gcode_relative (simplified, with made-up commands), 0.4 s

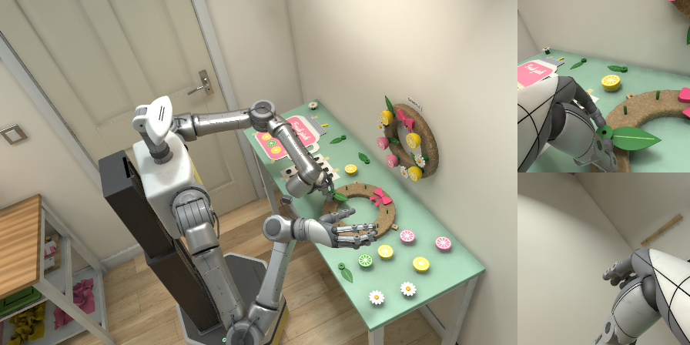R 480 -543 425, 99 -10 -8, -7 -93 36, 104, tips 9 -10 133, 25 112 135, 7 113 135, -11 113 131. L 593 -137 58, 36 -20 -91, -57 -82 -4, 8, tips 17 -34 122, 18 -68 123, 7 -49 68, -11 -47 60. Base. Camera 155 -1114 1301, 13 71 -70, 90 -37 -21

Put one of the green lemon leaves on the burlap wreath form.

T1 G91 G1 X0.3 Y0.4 Z0.0
T2 G91 G1 X-0.4 Y-1.7 Z-2.9 A0.0 B0.0 C0.0 S0.0
T2 M100 (thumb) 0.0 3.9 1.0
T2 M100 (index) -0.2 -4.2 2.1
T2 M100 (middle) 0.0 1.1 2.3
T2 M100 (ring) 0.0 1.0 2.1
